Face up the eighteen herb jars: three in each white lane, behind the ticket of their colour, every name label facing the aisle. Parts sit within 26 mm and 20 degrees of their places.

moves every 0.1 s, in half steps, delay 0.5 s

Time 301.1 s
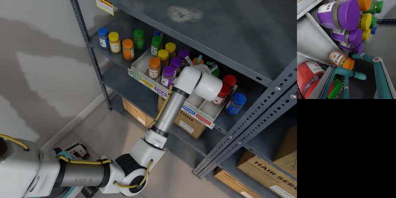C559 R553673401507559581531422554083t500554654i525515699m447531699e485660281

R397474503490544502500
R377482509492546503500
R367488514492546503500
R363494518493546505500
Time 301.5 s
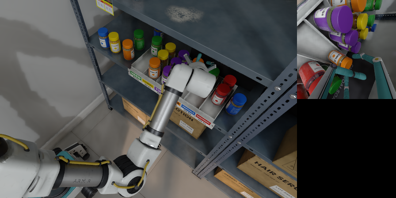C559 R550668399518561577538423552083t500554654i525515699m447531699e482663281

R365496519493544505500
R373500519494542503500
R385502519494536503500
R407502515496530502500
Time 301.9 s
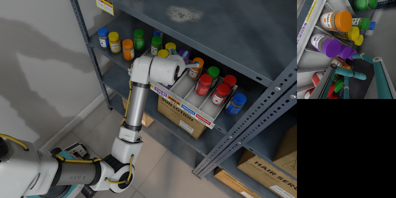C559 R532665399536565567553427543083t500554654i525515699m447531699e470672287

R428500513499522501500
R458500507
R479500502500506500500
hold
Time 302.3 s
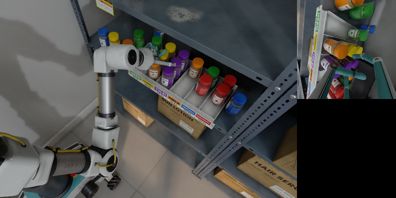C559 R510666402550568554564430531083t500554654i525515699m447531699e455677299

hold
hold
R502516504499500501500
R506532508
